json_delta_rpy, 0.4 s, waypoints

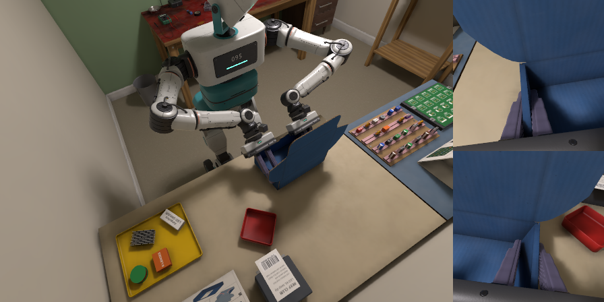R 576 -95 40, 79 3 -61, 5 -100 1, 28. L 567 127 20, 78 4 -62, 4 -100 -2, 10. Base. Camera 906 -395 824, -56 21 -80, 47 87 -10

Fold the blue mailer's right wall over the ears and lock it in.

{"right": {"position": {"x": 3.1, "y": -5.0, "z": -1.7}, "rotation": {"roll": -1.2, "pitch": 0.4, "yaw": -0.5}, "grip": 0.00}, "left": {"position": {"x": 2.2, "y": 0.5, "z": -11.3}, "rotation": {"roll": 1.0, "pitch": -0.9, "yaw": 0.2}, "grip": 0.07}}
